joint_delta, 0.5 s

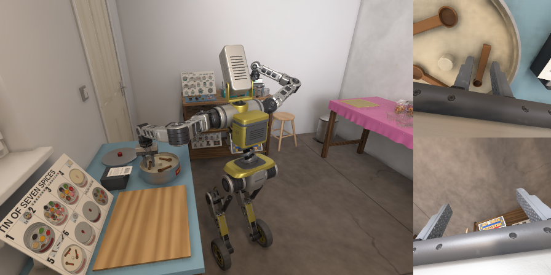R joints 141 72 -108 111 -64 113 -107, 330 -339 1077, 0 0 -100, 53 85 0, 110. L joints 76 138 -88 124 -85 79 147, 117 527 869, 0 0 -100, 32 95 0, 30. Torso joints 329. Base. Camera -931 694 1508, 81 -40 -43, -46 -89 -4

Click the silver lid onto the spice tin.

R500497500498501501500500 L489460598455554577475500 T499 B500500500
